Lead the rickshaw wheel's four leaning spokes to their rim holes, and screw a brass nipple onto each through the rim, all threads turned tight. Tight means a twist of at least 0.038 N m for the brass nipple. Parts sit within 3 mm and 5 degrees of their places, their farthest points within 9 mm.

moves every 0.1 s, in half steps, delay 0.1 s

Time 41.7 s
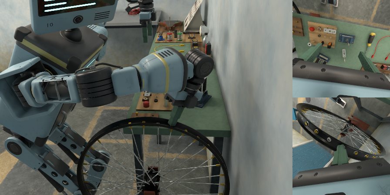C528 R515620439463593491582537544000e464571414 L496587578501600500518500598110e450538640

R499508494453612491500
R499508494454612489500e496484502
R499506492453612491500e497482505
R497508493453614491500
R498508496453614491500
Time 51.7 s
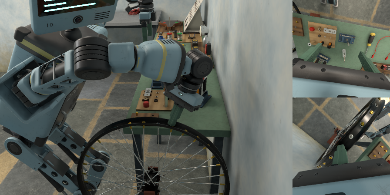C528 R515620439464593491428478566000e462555422 L496587578501600500518500598110e450538640

R512482501496508499500
R510474502
R507480507
hold
R500500500
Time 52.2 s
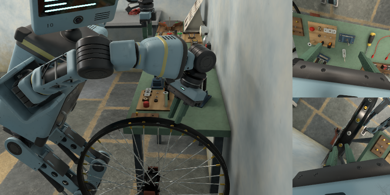C528 R517616440464593491437483576022e463555424 L496587578501600500518500598110e450538640

hold
hold
hold
R503492502
R508482506501494498500
R510480514502478494500
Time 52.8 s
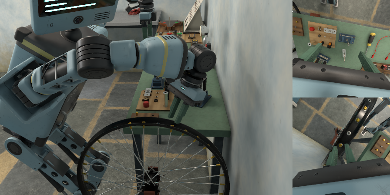C528 R517616440463593491438483576022e463555425 L496587578500600500518500598110e450538640

R507484525501460488500
R506488533499444484500e491490491
R506490541499432484500
R504494547496422488500
R497500557496416492500e497498498
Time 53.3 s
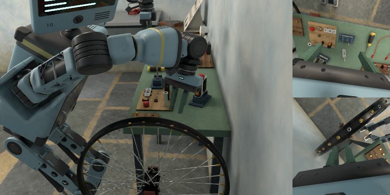C528 R519612447479596479411490544022e461552425 L496587578500600500518500598110e450538640

R486514566503412500500
R474532572511410508500
R462548581517408514500
R455558588522406518500
R449564594525402517500
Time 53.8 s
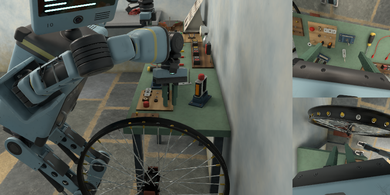C528 R514617466498597476408489463022e462554423 L496587578500600500518500598110e450538640

R450564592525404513500
R455560585523410509500e520542502
R460554574520420507500e520536509
R470550557515440503500
R479548537510462500500
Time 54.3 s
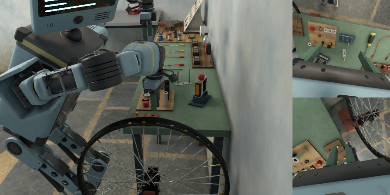C528 R501634489500600495470495405022e468565424 L496587578500600500518500598110e450538640

R490540518506480499500
R495528507
R499514502
hold
hold
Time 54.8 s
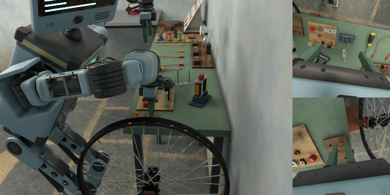C528 R498643495500600500489500401022e470570424 L496587578500600500518500598110e450538640

R501506498
R501514498
R500522500
R498524499
R498522499
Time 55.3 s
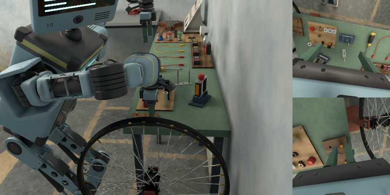C528 R498646495500600500488500401022e471572424 L496587578500600500518500598110e450538640

R500516500
hold
R500502500
R500500500500500500478
hold
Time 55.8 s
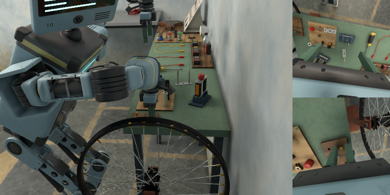C528 R498649494500600500488500401022e471574425 L496587578500600500518500598110e450538640

hold
hold
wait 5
R500492500
R500482500
R500472500
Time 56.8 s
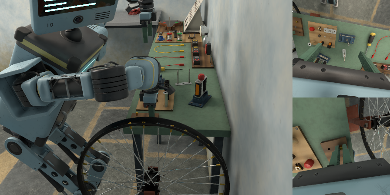C528 R498648494500600500488500401009e471574425 L496587578500600500518500598110e450538640

R500466500
R500466500
R500474500
hold
R501496498
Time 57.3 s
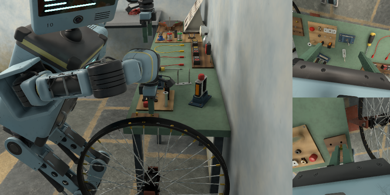C528 R498641495500600500488500401009e470570424 L496587578500600500518500598110e450538640

hold
R500500500
R500500500500498500500
R500494493500492500500
R504486481498486499500
R508472464496472499500e484482481
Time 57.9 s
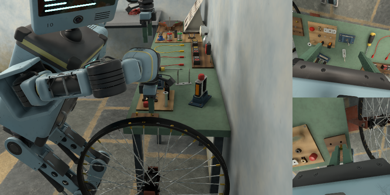C528 R498640494500600500491500400009e469570423 L496587578500600500518500598110e450538640

R510458448491456499500
R513442429488440499500
R518430412486428500500
R521424405483422503500
R520422402484418506500e460480460
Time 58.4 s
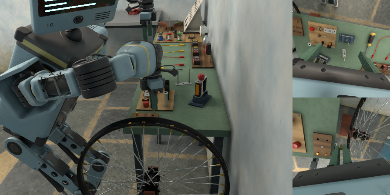C528 R502627478503600492535491407009e462564415 L496587578500600500518500598110e450538640

R518426405487420508500e457480460
R515436410493424507500e457490457
R508456415506430509500e454510448
R501474422519436511500
R494490435527446510500
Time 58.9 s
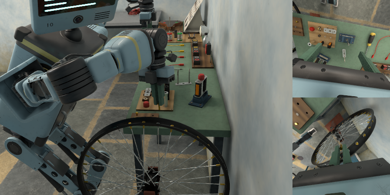C528 R506609453506599488588489453009e450562402 L496587578500600500518500598110e450538640

R492498448531456507500
R494512464527470504500
R496522478518480503500
R497526490509488501500
R497524500
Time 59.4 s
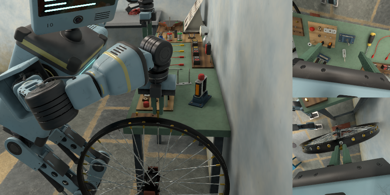C528 R505610440500599512599501487009e441571391 L496587578500600500518500598110e450538640

R500514503
R502506501
hold
hold
R500502503
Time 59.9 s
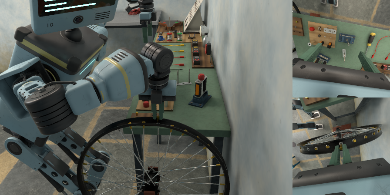C528 R504613440500599513599502489009e441573391 L496587578500600500518500598110e450538640

R501504506
R499506504
R500506500
R500506497
R498506499
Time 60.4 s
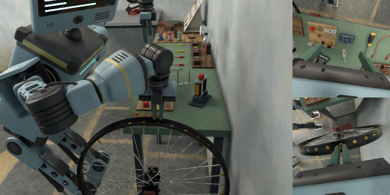C528 R505614441500599513599502489009e441574391 L496587578500600500518500598110e450538640

R498504499
R498504499
R500506500
R500508503
R500506503
